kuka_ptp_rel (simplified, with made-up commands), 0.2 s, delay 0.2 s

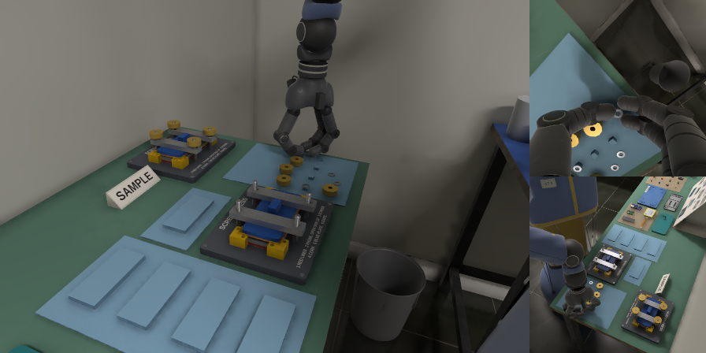R joints 116 26 -126 114 -59 12 -91, 692 -102 811, 0 0 -100, -9 -100 0, 4, tips 0 -14 159, 15 9 159, -15 15 161. Torso joints 562. Camera 114 341 1157, 75 -44 -50, -49 -87 4

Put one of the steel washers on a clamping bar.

PTP_REL {A1 0.33, A2 -1.44, A3 1.40, A4 1.19, A5 -0.32, A6 0.29, A7 2.79}
GRIP(0.0)
SET_torso({t1 1.0})
